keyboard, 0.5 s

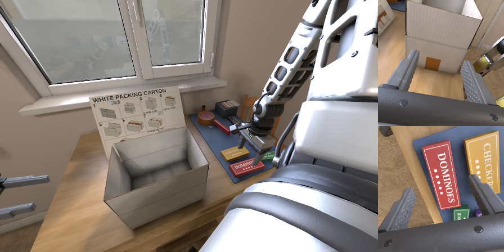R 232 395 324, 0 100 0, -31 0 95, 76. L -371 314 140, 90 26 35, 36 0 -93, 60. Base. Head -42 38. Camera 513, 0 62 79, 100 0 0

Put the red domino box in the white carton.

R> d30 f26 w9
